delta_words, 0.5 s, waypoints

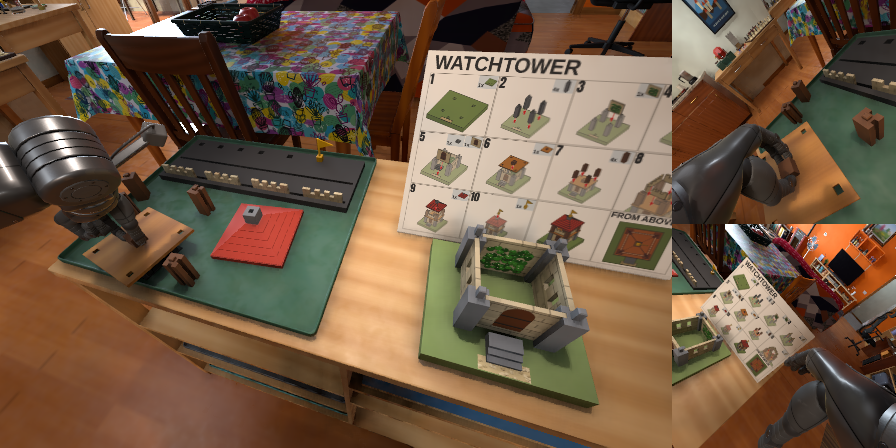R 470 112 101, 0 100 0, -5 0 100, 96, tips 15 -12 123, 21 106 124, 4 106 125, -13 107 122, -28 104 102. L -371 354 309, 0 100 0, 87 0 -50, 19, tips 15 -31 124, 24 -65 125, 7 -65 125, -10 -40 57, -21 -40 52. Base. Camera 419, -4 74 67, 100 6 0

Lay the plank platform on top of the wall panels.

R right 0t500500500 L right 40 up 60 near 10 cw 1 close 15t501484495i499508498m500508497r500498499l500500499 B500500500
